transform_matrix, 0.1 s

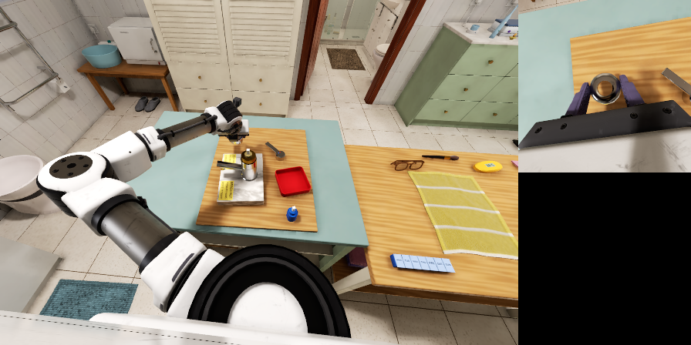R 831 154 91, 55 7 -83, 12 -99 0, 53. Camera 245 7 619, 61 6 -79, 9 -100 0
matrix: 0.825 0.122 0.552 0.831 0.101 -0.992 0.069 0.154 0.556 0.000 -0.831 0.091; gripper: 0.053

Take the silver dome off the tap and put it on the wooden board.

matrix: 0.824 0.130 0.551 0.844 0.108 -0.991 0.073 0.160 0.556 -0.001 -0.831 0.051; gripper: 0.043
